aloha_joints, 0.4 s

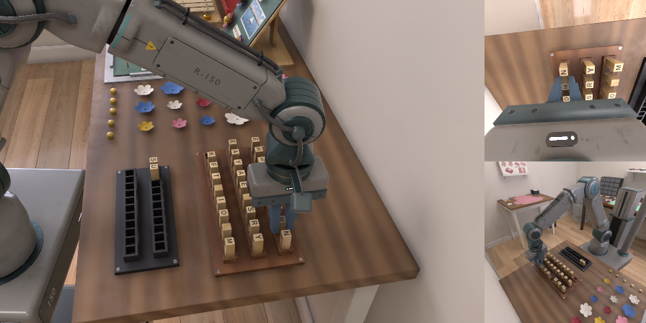R joints 9 24 8 97 -4 58 -100, 570 -21 44, 1 0 -100, -98 -19 -1, 13. Torso joints 316. Camera 495 -490 611, 1 73 -68, 100 1 3
[0.151, 0.424, 0.142, 1.698, -0.067, 1.016, -1.746, 0.12, 0.316]

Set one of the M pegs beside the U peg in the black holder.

[0.151, 0.408, 0.145, 1.679, -0.064, 1.051, -1.746, 0.00, 0.316]
